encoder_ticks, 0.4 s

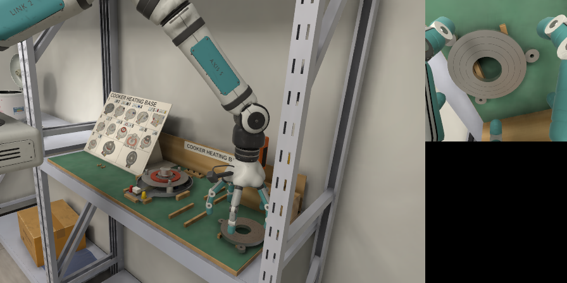R joints 40 49 90 1 42 -59, 510 -380 79, 0 1 -100, 95 30 0, 140, tips 0 -78 147, 74 -24 147, 46 63 147, -46 63 147, -74 -24 147. Torso joints 839. Base. Camera -56 -703 451, 77 58 -28, 62 -78 6
2508,2605,3067,2056,2523,1381,140,0,-78,147,74,-24,147,46,63,147,-46,63,147,-74,-24,147,839,0,0,2048

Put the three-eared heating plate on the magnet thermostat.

2520,2629,3041,2053,2520,1376,146,0,-81,147,77,-25,146,48,65,147,-48,66,147,-77,-25,147,839,0,0,2048
